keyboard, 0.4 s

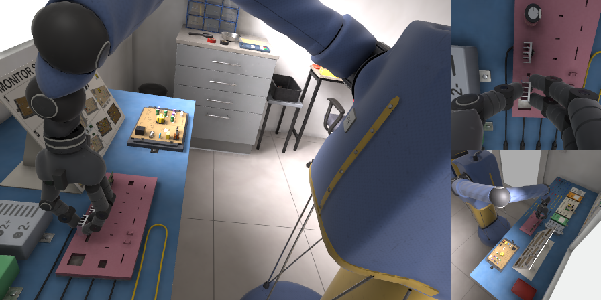R -209 466 400, 4 100 0, 100 -4 4, 6, tips 0 -15 176, 15 13 178, -15 14 178. Camera 531, 9 53 84, 99 -17 0

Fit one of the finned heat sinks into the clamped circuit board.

> r21 w6 x6
